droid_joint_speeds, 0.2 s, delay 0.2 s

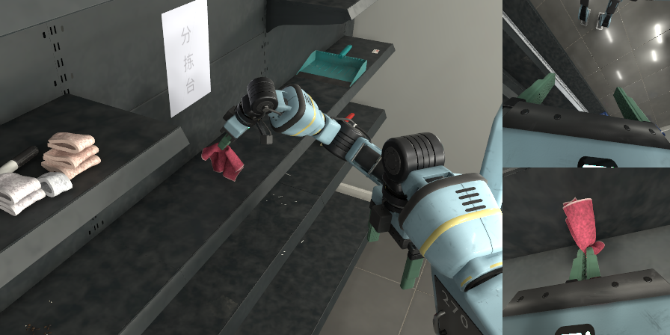R joints 124 74 -70 85 -117 103 -135, 486 -622 1258, 40 -40 -83, 70 71 0, 4. L joints 149 6 -77 82 -50 110 -93, 326 -21 1347, 0 0 -100, 0 100 0, 110. Torso joints 470. Camera 735 515 1949, -23 -80 -55, -96 27 1

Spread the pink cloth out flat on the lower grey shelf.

[0.00, 0.00, 0.00, 0.00, 0.00, 0.00, 0.00, 0.97, 0.00, 0.00, 0.00, 0.00, 0.00, 0.00, 0.00, 0.00, 0.000]
